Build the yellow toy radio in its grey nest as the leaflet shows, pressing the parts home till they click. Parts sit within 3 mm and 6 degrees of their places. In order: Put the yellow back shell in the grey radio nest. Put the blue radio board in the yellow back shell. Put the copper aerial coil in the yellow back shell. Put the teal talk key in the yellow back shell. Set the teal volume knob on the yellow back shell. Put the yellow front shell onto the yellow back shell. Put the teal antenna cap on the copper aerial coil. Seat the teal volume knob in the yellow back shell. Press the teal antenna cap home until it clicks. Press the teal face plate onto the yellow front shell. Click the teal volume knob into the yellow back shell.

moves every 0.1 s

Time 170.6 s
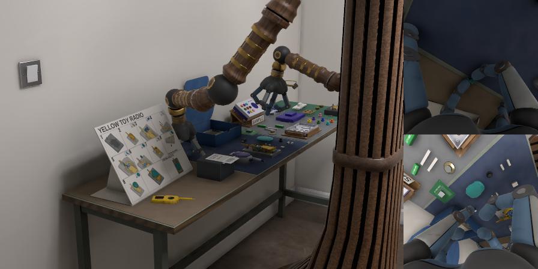C516 R576660889480598505452495412014t500500679i535500632m500534632r466500632e666615818 L480694820514598515566479572017t500518663i638501664m500482663r363501665e517597720

Lt500503500i507499495r495499496
Li506499495m500499500r495499496
Lr495499496
Li501500499r495500495
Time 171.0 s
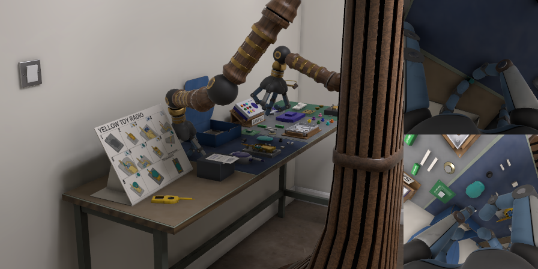C516 R576660889480598505452495412014t500500679i535500632m500534632r466500632e667615818 L480694820514598515566479572020t500520663i641500662m500480663r357500661e517597720

Li503500497
Li503500497r496500496
Li505500496r497500497
Li503500497r497500497
hold
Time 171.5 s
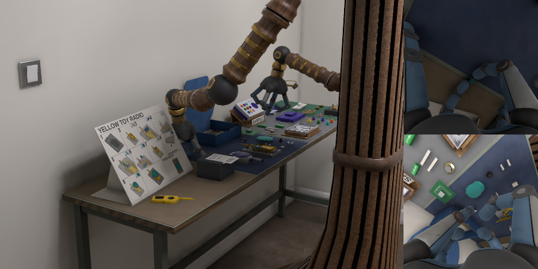C516 R576660889480598505452495412014t500500679i535500632m500534632r466500632e667615818 L480694820514598515566479572020t500520663i642500661m500480663r359500662e517597720

L501499500496500503500i505500496r497500497
L502498500492500507500i503500497r497500497e492494510
L502498501490500509500r497500497
L502498501490500509500i505500496r497500497
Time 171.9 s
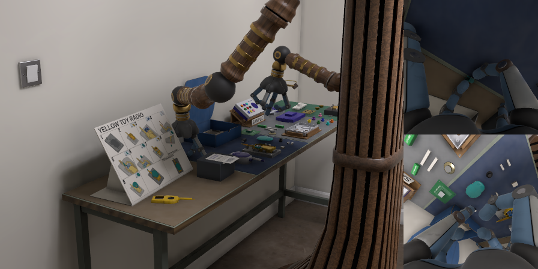C516 R576660889480598505452495412014t500500679i535500632m500534632r466500632e666615818 L480693820504600504567495574020t500520663i640500663m500480663r362500664e515595723

L503499501489500509500i505500496r496500497
L502499500489500510500
L502498501490500510500i503500497
L501498501492500508500r495500496
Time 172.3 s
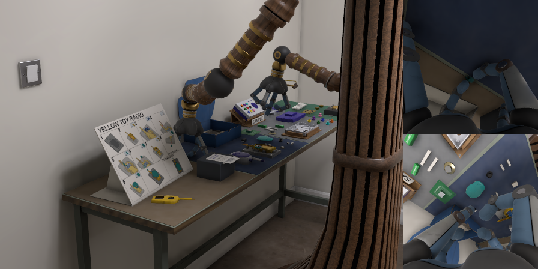C516 R576660890480598505452495412014t500500679i535500632m500534632r466500632e666615818 L480693821490599488566516573020t500520663i645500658m500480663r359500662e514593731

L501498500495500504500r495500496
Lr496500496
hold
Lr497500497
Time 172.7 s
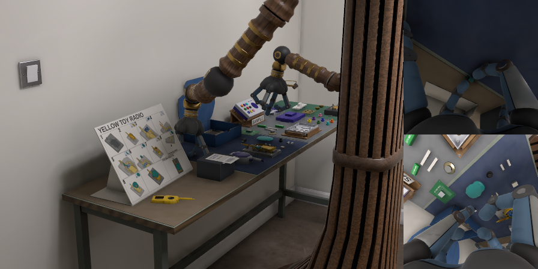C516 R576660890480598505452495412014t500500679i535500632m500534632r466500632e667615818 L480693821488598486566519573020t500520663i646500657m500480663r357500661e514593734

hold
hold
L499500497503497499500
L498501496505493497500
L498501495506492496500e500502491
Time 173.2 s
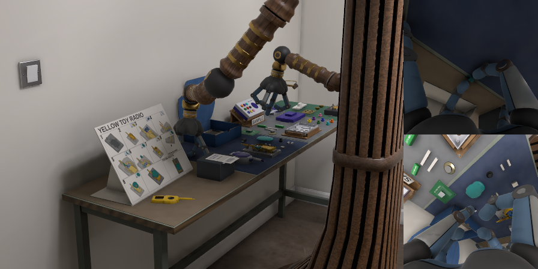C516 R576660890480598505452495412014t500500679i535500632m500534632r466500632e667615818 L480693820490599489563515577020t500520663i646500657m500480663r356500660e515594732

L499500495505493496500
L500500496503496498500
hold
hold
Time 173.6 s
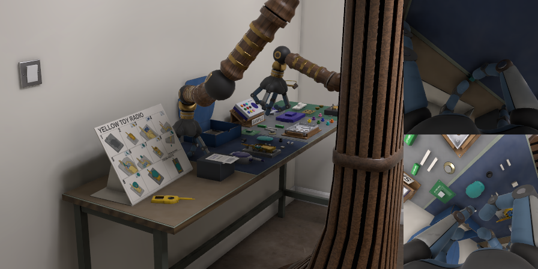C516 R576660889480598505452495412014t500500679i535500632m500534632r466500632e667615818 L479693819494600493558509581020t500520663i646500657m500480663r356500660e515594729

L501499500500500500500
hold
L500498499
hold
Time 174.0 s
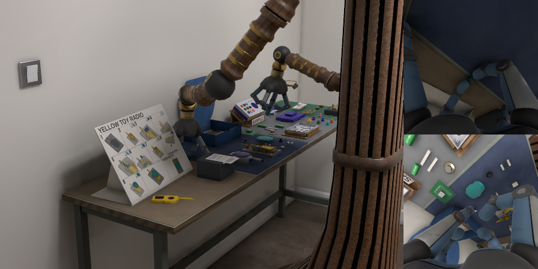C516 R576660890480598505452495412014t500500679i535500632m500534632r466500632e667615818 L479693819495600493558509581020t500520663i646500657m500480663r356500660e515594729

hold
L501499499
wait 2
Lt500495500m500505500r498500498
hold
Lt500495500m500505500
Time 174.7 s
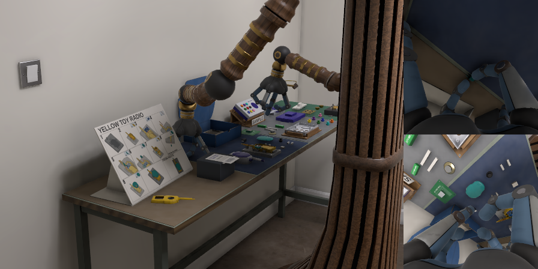C516 R576660890480598505452495412014t500500679i535500632m500534632r466500632e667615818 L479693819494600493558509581013t500516663i646500657m500483663r357500660e515594729

Lt500495500m500505500r497500497
Lt500495500m500505500
Lt500495500m500505500
Lt500498498m500503497
